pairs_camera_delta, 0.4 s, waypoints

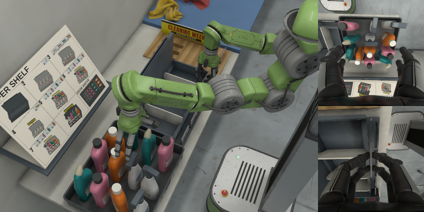R 212 -129 1609, -5 68 74, 90 35 -26, 0, tips 18 -7 146, 18 8 146, -18 7 146, -18 -7 146. L -81 103 1139, 0 61 79, -43 72 -55, 126, tips 18 74 147, 18 -74 147, -18 -74 147, -18 74 147. Base. Camera 1311, 0 -61 -79

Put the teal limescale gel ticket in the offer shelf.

R: position x=-9 y=+75 z=-2 rotation rx=-1.2 ry=-0.4 rz=+0.3 thumb thumb_x=+0 thumb_y=+14 thumb_z=-7 index index_x=+0 index_y=-22 index_z=-12 middle middle_x=+0 middle_y=-21 middle_z=-11 ring ring_x=+0 ring_y=+21 ring_z=-11 | L: position x=+0 y=+0 z=+0 | base forward=+0 left=+0 turn_left=+0.0
